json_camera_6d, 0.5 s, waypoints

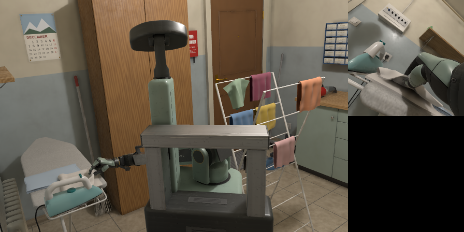R -463 329 1612, -68 67 -29, -50 -71 -49, 0, tips 14 45 122, 16 61 125, 7 45 63, -10 43 56. Camera 1656, -7 -96 -28
{"arm": {"position": [-0.463, 0.329, 1.612], "rotation": [0.533, 0.186, -0.825, -0.503, -0.715, -0.486], "gripper": 0.000, "thumb": [0.014, 0.045, 0.122], "index": [0.016, 0.061, 0.125], "middle": [0.007, 0.045, 0.063], "ring": [-0.010, 0.043, 0.056]}}

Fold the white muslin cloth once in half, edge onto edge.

{"arm": {"position": [-0.459, 0.294, 1.603], "rotation": [0.533, 0.186, -0.826, -0.529, -0.688, -0.496], "gripper": 0.000, "thumb": [0.017, 0.060, 0.116], "index": [0.019, 0.044, 0.118], "middle": [0.007, 0.045, 0.063], "ring": [-0.010, 0.042, 0.056]}}
